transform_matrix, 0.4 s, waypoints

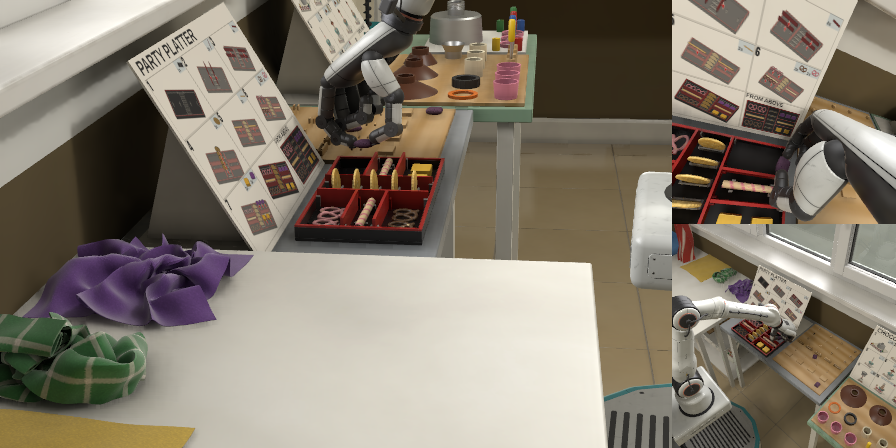R 597 8 775, -16 21 -96, 96 -20 -21, 10, tips 24 44 155, 25 88 157, 9 62 99, -14 58 87, -31 57 79. Base. Camera 168 1582 1266, 27 -89 -35, -96 -28 -4
matrix: 0.232 0.959 -0.165 0.597 0.959 -0.197 0.205 0.008 0.164 -0.206 -0.965 0.775; gripper: 0.010; thumb: 0.024 0.044 0.155; index: 0.025 0.088 0.157; middle: 0.009 0.062 0.099; ring: -0.014 0.058 0.087; little: -0.031 0.057 0.079
base: 0.000 0.000 0.000

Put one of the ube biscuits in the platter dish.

matrix: 0.512 0.844 -0.162 0.597 0.848 -0.467 0.251 0.023 0.136 -0.266 -0.954 0.775; gripper: 0.007; thumb: 0.024 0.046 0.154; index: 0.025 0.087 0.156; ring: -0.014 0.058 0.088; little: -0.030 0.057 0.079
base: 0.000 -0.001 0.000
